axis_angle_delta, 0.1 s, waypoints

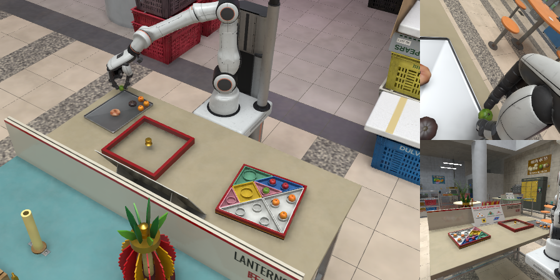R 348 -427 66, 0 0 -100, 59 -81 0, 9, tips 21 43 176, 22 85 178, 9 62 92, -14 58 81, -31 58 74. Base. Camera 1650 963 1348, -63 -41 -66, -56 83 2

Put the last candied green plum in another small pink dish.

position: 0.0 0.0 0.0; rotation: 0.36 -0.80 0.49 0.4; gripper: 0.0; thumb: 0.1 0.9 -0.2; index: 0.1 -0.8 -0.3; middle: 0.0 0.1 -0.3; ring: -0.1 0.2 -0.1; little: 0.0 0.0 -0.1
base: 0.0 -0.1 0.0
